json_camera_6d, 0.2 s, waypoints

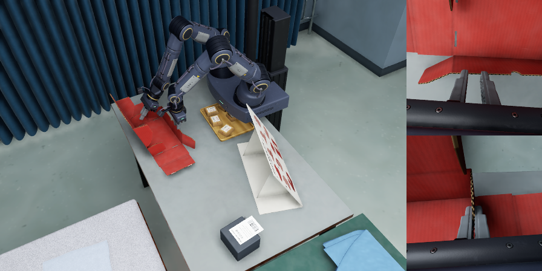R -332 -99 1927, -52 78 35, -50 -60 62, 2. L -129 -53 1794, -2 61 80, -50 -69 52, 19. Base. Camera 2132, -6 -69 -72
{"right": {"position": [-0.332, -0.099, 1.927], "rotation": [-0.696, -0.149, -0.703, -0.499, -0.603, 0.622], "gripper": 0.002}, "left": {"position": [-0.129, -0.053, 1.794], "rotation": [-0.864, 0.390, -0.319, -0.504, -0.693, 0.515], "gripper": 0.019}, "base": [0.000, 0.000, 0.000]}

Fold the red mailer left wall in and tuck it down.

{"right": {"position": [-0.333, -0.089, 1.935], "rotation": [-0.712, -0.116, -0.693, -0.504, -0.603, 0.619], "gripper": 0.000}, "left": {"position": [-0.074, -0.042, 1.778], "rotation": [-0.868, 0.386, -0.314, -0.488, -0.783, 0.385], "gripper": 0.000}, "base": [0.000, 0.000, 0.000]}
